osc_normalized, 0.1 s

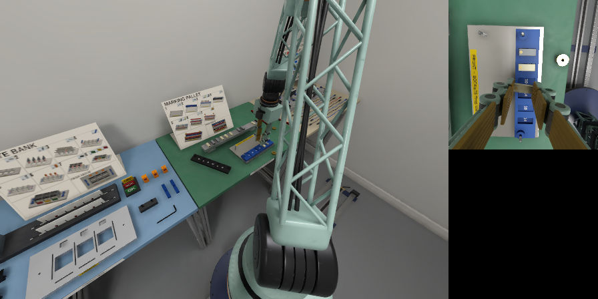R 479 -421 93, 1 0 -100, -100 7 -1, 33. Camera 45 163 717, 57 -41 -71, -59 -81 0

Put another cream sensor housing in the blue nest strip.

[-0.007, 0.002, -0.065, -0.011, 0.000, 0.023, 0.69]
